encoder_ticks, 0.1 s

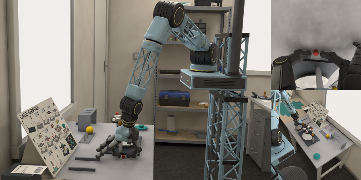R joints -56 63 -13 104 0 18 45, 522 392 6, 11 -18 -98, 99 10 9, 25, tips 0 -25 157, 30 126 155, 0 23 160, -30 125 156. Torso joints 650. Base. Camera 516 1873 574, -3 -99 -15, -100 2 3
1411,2759,1902,3229,2044,2256,2556,25,0,-25,157,30,126,155,0,23,160,-30,125,156,650,0,0,2048

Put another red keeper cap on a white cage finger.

1426,2765,1913,3210,2043,2285,2545,20,0,-22,158,30,125,156,0,19,160,-30,125,156,650,0,0,2048
